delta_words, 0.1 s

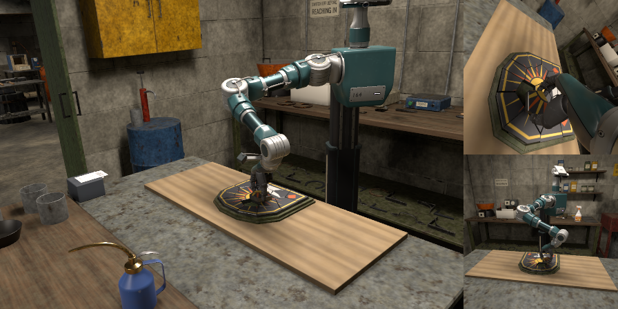R 67 552 1194, 0 100 0, -28 0 96, 50, tips 15 14 124, 24 82 125, 5 77 125, -10 42 56, -22 42 51. Base. Camera 636, -2 32 95, 100 6 0

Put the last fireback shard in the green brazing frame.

R left 22 down 4 away 11 cw 16 close 15t504537489i497478496m500482495r500500500l501499501 B500500500
